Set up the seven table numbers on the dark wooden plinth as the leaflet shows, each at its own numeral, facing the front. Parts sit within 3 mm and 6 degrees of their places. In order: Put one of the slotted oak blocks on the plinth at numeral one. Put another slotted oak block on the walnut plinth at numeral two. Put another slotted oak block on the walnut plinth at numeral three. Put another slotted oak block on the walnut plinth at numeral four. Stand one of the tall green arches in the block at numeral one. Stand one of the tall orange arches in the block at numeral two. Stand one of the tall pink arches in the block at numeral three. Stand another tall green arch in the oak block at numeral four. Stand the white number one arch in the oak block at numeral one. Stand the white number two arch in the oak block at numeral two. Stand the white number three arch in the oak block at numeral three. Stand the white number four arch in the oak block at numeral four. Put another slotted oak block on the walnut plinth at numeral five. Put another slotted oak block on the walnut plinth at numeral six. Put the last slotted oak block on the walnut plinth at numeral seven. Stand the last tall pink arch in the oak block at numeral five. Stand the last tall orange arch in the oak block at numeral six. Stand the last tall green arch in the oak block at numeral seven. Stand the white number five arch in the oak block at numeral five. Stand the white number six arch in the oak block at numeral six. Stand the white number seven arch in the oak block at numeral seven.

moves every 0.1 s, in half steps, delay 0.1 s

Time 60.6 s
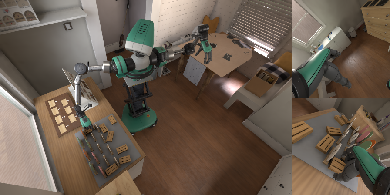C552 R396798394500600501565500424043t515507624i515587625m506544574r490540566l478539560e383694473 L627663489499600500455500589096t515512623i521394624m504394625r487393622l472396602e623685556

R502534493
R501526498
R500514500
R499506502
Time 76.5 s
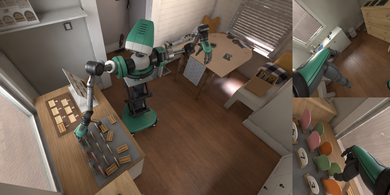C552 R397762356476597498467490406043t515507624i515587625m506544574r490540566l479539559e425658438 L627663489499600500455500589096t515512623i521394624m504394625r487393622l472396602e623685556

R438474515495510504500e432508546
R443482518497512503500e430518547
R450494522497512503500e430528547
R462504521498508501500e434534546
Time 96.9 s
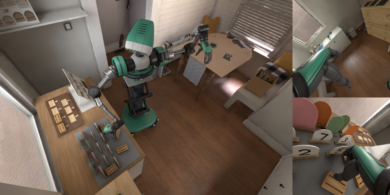C552 R442793375500600500400500504044t515506625i515587625m506544574r490540566l478540559e413721433 L627663489499600500455500589096t515512623i521394624m504394625r487393622l472396602e623685556

R559472490
R577478485500496500500
R582480483500496500500
R577482487500496500500e558504471
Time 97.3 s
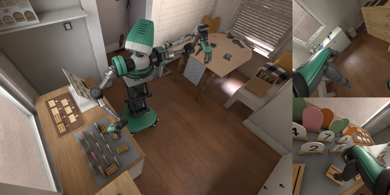C552 R453787372500600500400500502044t515506625i515587625m506544574r490540566l478540559e419722430 L627663489499600500455500589096t515512623i521394624m504394625r487393622l472396602e623685556

R563486488
R543490492498498501500
R528494496
R514498498
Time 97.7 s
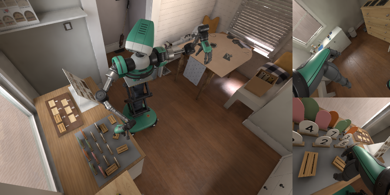C552 R466784370500600500400500501044t515506625i515587625m506544574r490540566l478540559e430723425 L627663489499600500455500589096t515512623i521394624m504394625r487393622l472396602e623685556

hold
hold
B499500499
B492497489
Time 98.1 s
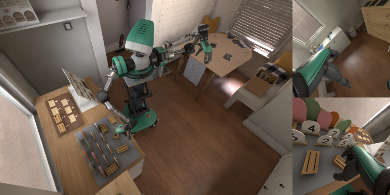C552 R468784369499600499400499500044t515506625i515587625m506544574r490540566l478540559e432724425 L627663489499600500455500589096t515512623i521394624m504394625r487393622l472396602e623685556

B479492473
B468489458
B464488452
B467489456
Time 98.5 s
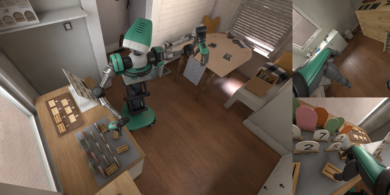C552 R447784380499600500400499510044t515506625i515587625m506544574r490540566l478540559e418724436 L616663483499600500463499593096t515512623i521394624m504394625r487393622l472396602e619685553

R503498501 B477492470
B490497487
hold
hold
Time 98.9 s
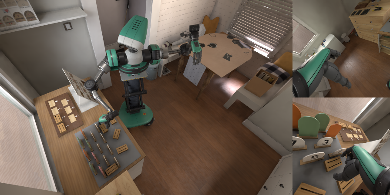C552 R430783392500600499401500517044t515506625i515587625m506544574r490540566l478540559e403724452 L606662484500600500470500595096t515512623i521394624m504394625r487393622l472396602e614685550

hold
hold
hold
hold
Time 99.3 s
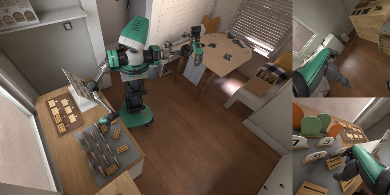C552 R430784391499600499401500517044t515506625i515587625m506544574r490540566l478540559e404724451 L606662482499600500470500595096t515512623i521394624m504394625r487393622l472396602e614685549

hold
hold
hold
R512502497
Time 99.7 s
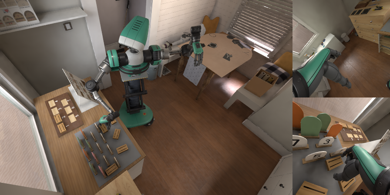C552 R431784391499600499401499517044t515506625i515587625m506544574r490540566l478540559e403724451 L607663482499600500470500595096t515512623i521394624m504394625r487393622l472396602e614685550

R529504491500498500500
R551510482
R569514474500496500500
R582518468
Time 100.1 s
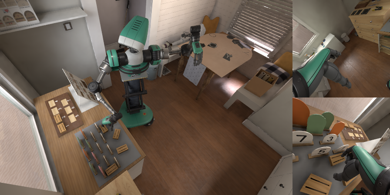C552 R439785388499600500401499516044t515506625i515587625m506544574r490540566l478540559e410725449 L606662482499600500470500595096t515512623i521394624m504394625r487393622l472396602e614685550

R582520468500496500500
R567526477
R546530485497498499500
R524530491497498499500
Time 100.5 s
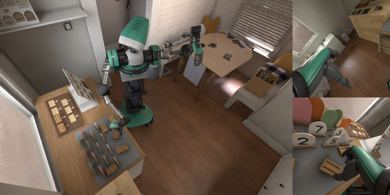C552 R455791382499600500401499513044t515506625i515587625m506544574r490540566l478540559e429727445 L607663482499600500470500595096t515512623i521394624m504394625r487393622l472396602e614685550

R507524497
R500514500
hold
hold
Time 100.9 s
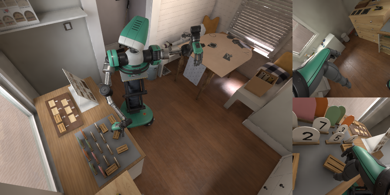C552 R457795381499600499401499513044t515506625i515587625m506544574r490540566l478540559e434729445 L607663482499600500470500595096t515512623i521394624m504394625r487393622l472396602e614685550

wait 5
R498500501
R497500504
hold
hold
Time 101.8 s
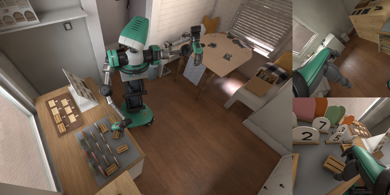C552 R456795381499600499401499513044t515506625i515587625m506544574r490540566l478540559e433729445 L607663482499600500470500595096t515512623i521394624m504394625r487393622l472396602e614685550

hold
R498512501
R494526501499500498500
R495532503
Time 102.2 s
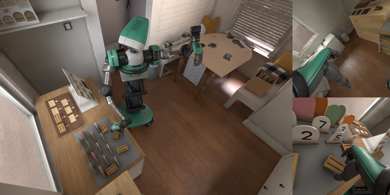C552 R456797381500600499401500512044t515506625i515587625m506544574r490540566l478540559e433729445 L607663482499600500470500595096t515512623i521394624m504394625r487393622l472396602e614685550

R496528502
R500520500
R500512500
R500506500
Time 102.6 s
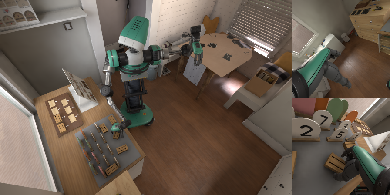C552 R455802381500600499401500513044t515506625i515587625m506544574r490540566l478540559e435732446 L607663482499600500470500595096t515512623i521394624m504394625r487393622l472396602e614685550

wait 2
Rt500501500i500497500
Rt500507500i500492500
Rt500511500i500489500
Rt500510500i500495500
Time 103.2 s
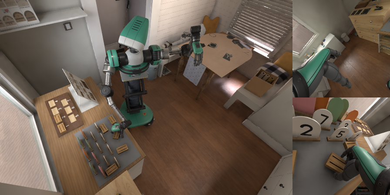C552 R455803381500600499401500512038t515510625i515582625m506544574r490540566l478540559e435732446 L607663482499600500470500595096t515512623i521394624m504394625r487393622l472396602e614685550

Rt500503500i500495500
Rt500499500
Rt500502499i501492499m500500499r500500498l501500499
Rt500508499i501489499m500500497r500500497l501500497
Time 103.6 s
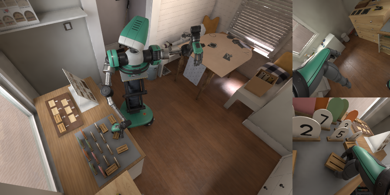C552 R455803381500600499401500513032t515514625i515577626m506544574r490540566l478540559e435732446 L607663482499600500470500595096t515512623i521394624m504394625r487393622l472396602e614685550

Rt501510499
Rt501514498i501489498m500500497r500500497
Ri501488498m500500497r500500497l500500498
Rm500500497l500500498
Rm500500497r500500497l500501498
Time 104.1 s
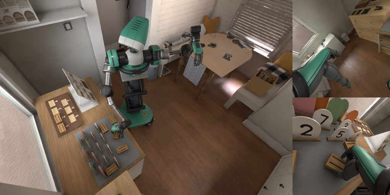C552 R455803381500600499401500512029t515515624i515575625m506544570r490540562l479540556e435732446 L607663482499600500470500595096t515512623i521394624m504394625r487393622l472396602e614685550

R500496500
R500482500m500500497r500501497l500501498
R500462500e483482492
R500442500m500500497r500501498l500501498e475474490
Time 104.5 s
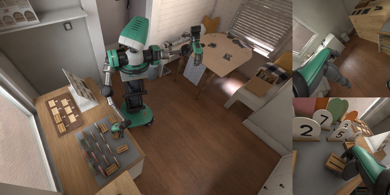C552 R455801381500600499401500513029t515515624i515575626m506544567r490540559l479541553e434731446 L607663482499600500470500595096t515512623i521394624m504394625r487393622l472396602e614685550

R496428502
R488414503m500501498r500501498
R474408510502498499500
R446426521500494500500e418462505
